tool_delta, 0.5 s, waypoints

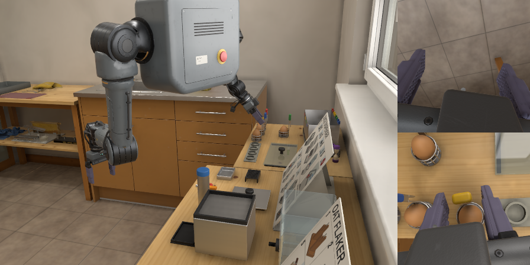R 303 503 1688, 59 80 -9, -16 1 -99, 44. L -442 626 1343, 0 100 0, 68 0 74, 94. Base. Camera 613, -1 31 95, 100 4 0

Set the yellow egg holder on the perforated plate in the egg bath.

R500500500500500500469 L500500500 B500500500
